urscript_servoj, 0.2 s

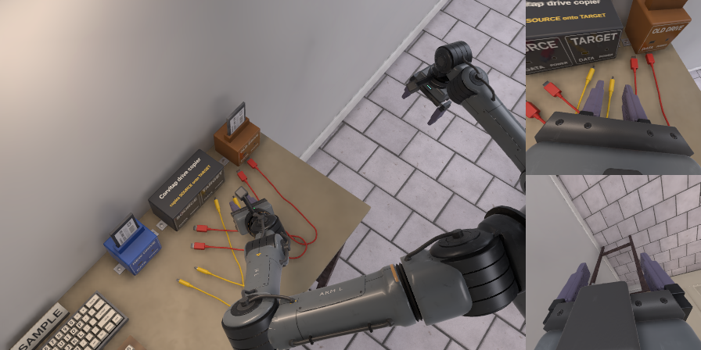R joints 17 -5 -7 88 11 -101 77, 536 -163 963, 6 9 -99, -98 -18 -7, 94. L joints 32 67 -82 95 10 -27 -98, 510 402 901, 74 0 -67, 0 -100 0, 35. Torso joints 578. Base. Camera -33 632 2144, 42 -23 -88, -45 -89 2
servoj([0.2988, -0.0819, -0.1241, 1.5295, 0.1925, -1.7682, 1.3450]) # right
rq_move(0) # right
servoj([0.5510, 1.1610, -1.4278, 1.6601, 0.1764, -0.4789, -1.7139]) # left
rq_move(161) # left
set_torso([0.578])
set_base([0.000, 0.000, 0.0000])

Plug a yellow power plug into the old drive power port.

servoj([0.5543, 1.1312, -1.4256, 1.6159, 0.1715, -0.4645, -1.7135]) # left
set_base([0.000, 0.000, 0.0003])
